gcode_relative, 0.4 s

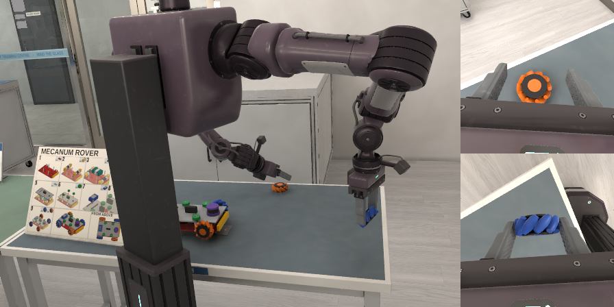R 291 -364 952, 0 0 -100, -100 -8 0, 59. L 551 127 866, 82 -7 -57, -9 -100 0, 80. Base. Camera -632 -852 1482, 66 68 -32, 70 -71 -9

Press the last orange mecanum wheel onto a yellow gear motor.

T1 G91 G1 X0.4 Y2.2 Z0.2 A0.0 B0.0 C0.0 S49.0
T2 G91 G1 X-0.4 Y2.6 Z0.2
